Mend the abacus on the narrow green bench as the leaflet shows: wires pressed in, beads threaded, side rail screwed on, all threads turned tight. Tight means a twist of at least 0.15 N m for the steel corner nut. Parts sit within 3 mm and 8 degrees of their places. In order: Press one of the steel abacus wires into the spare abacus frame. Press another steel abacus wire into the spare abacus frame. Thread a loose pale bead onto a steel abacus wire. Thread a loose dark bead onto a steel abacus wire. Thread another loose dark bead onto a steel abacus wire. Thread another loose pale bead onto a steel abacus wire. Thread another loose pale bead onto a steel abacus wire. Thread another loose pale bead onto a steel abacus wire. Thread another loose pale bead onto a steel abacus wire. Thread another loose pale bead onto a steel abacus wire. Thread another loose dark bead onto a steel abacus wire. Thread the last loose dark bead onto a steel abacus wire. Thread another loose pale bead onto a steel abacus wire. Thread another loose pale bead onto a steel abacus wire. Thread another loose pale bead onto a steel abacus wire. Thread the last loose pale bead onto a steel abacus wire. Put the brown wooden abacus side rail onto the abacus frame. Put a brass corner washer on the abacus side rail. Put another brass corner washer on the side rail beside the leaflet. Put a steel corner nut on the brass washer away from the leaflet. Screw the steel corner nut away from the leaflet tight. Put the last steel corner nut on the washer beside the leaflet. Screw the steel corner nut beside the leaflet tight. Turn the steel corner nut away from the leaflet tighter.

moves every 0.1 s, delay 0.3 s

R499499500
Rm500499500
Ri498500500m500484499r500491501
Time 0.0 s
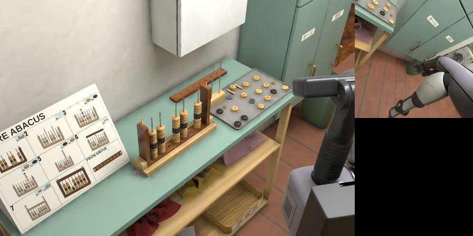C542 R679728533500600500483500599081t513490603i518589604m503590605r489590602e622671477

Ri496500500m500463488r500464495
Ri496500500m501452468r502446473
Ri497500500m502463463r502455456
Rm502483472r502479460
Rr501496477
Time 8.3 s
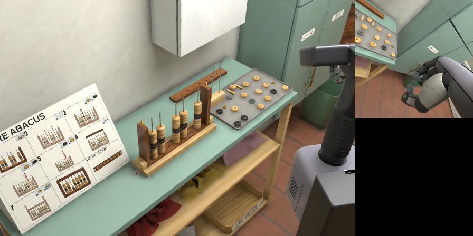C542 R640715548499600508483492598006t514526590i515553592m505537562r492534555e700689472

R499482500e501482499
R499487499e502485499
R499494499
hold
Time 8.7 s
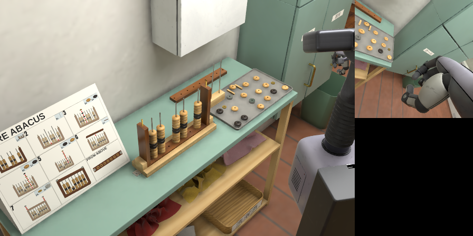C542 R640707548499600508483492598006t514526590i515553592m505537562r492534555e700681472

hold
R499499500
hold
hold
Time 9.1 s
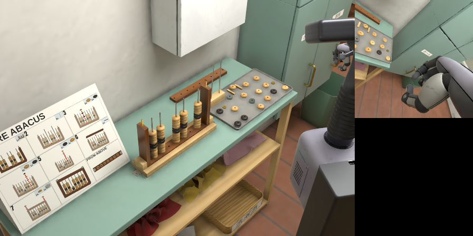C542 R640705548499600507483492598006t514526590i515553592m505537562r492534555e700679472

B501500503
B502500512
B504501526
B507501540
B510502551
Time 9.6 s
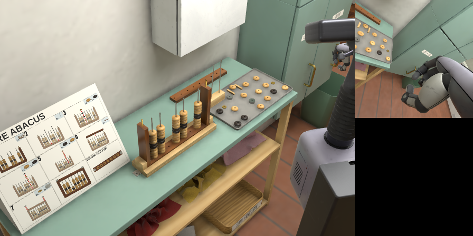C542 R639705548498600508482492598006t514526590i515553592m505537562r492534555e699679474

B511502561
B512502569
B513502574
B514503576
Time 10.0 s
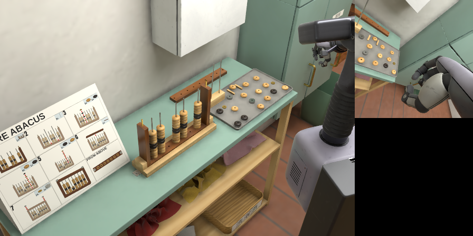C542 R618705556497600507468492594006t514526590i515553592m505537562r492534555e689679491

B514503575
B513503572
B512503566
B510502558
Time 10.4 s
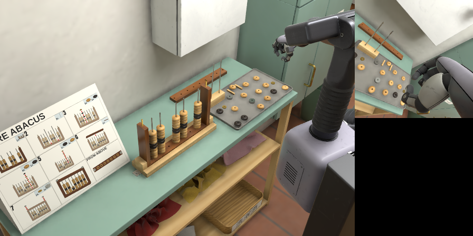C542 R585705562496600506448492585006t514526590i515553592m505537562r492534555e668679514

B509501548
B506501536
B504501522
hold
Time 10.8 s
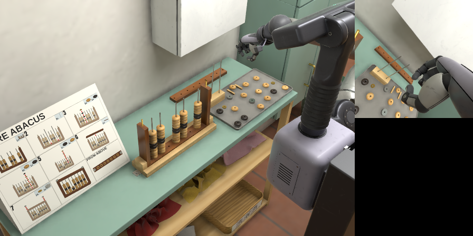C542 R558705561495600506433493574006t514526590i515553592m505537562r492534555e649679528

hold
hold
hold
hold
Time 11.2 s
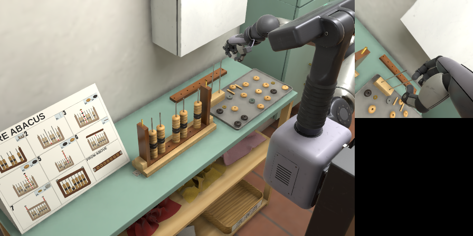C542 R553705560495600505431492572006t514526590i515553592m505537562r492534555e644679531

hold
R498500500500502500500
R497501502500504500500
R494504506500508500500
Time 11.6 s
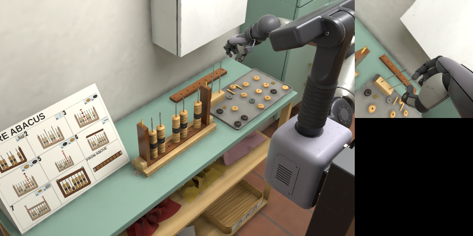C542 R553705560495600505431492572006t514526590i515553592m505537562r492534555e644679531

R491506509500512500500
R488509513501516500500
R487510515501519500500
R486512516500521500500
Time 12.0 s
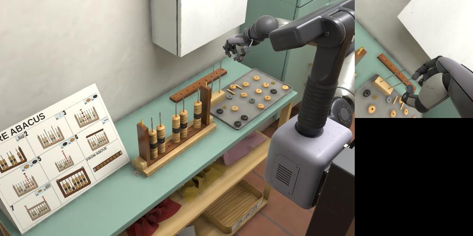C542 R551706562495600506437492577006t514526590i515553592m505537562r492534555e642677532

R485511517500522500500
R484512517500522500500
R484511517501522500500
R484511516501521500500
